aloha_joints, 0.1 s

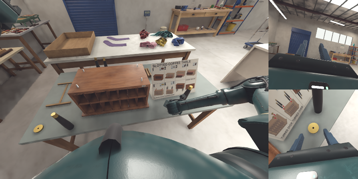R joints 71 56 -121 111 21 -77 133, 410 -362 71, 44 -48 -76, -73 -68 0, 68. L joints 73 68 -53 128 -11 -50 85, 521 260 667, 89 -9 46, -10 -100 0, 42. Torso joints 378. Base. Head -11 47. Camera 107 -15 645, 67 -13 -73, -18 -98 0
[1.268, 1.186, -0.922, 2.242, -0.184, -0.867, 1.487, 0.38, 1.235, 0.972, -2.120, 1.943, 0.358, -1.346, 2.329, 0.62, 0.378, 0.000, 0.000, 0.000, -0.185, 0.824]

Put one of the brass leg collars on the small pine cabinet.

[1.268, 1.186, -0.922, 2.241, -0.183, -0.867, 1.486, 0.38, 1.230, 0.968, -2.119, 1.922, 0.358, -1.331, 2.326, 0.62, 0.378, 0.000, 0.000, 0.000, -0.186, 0.824]
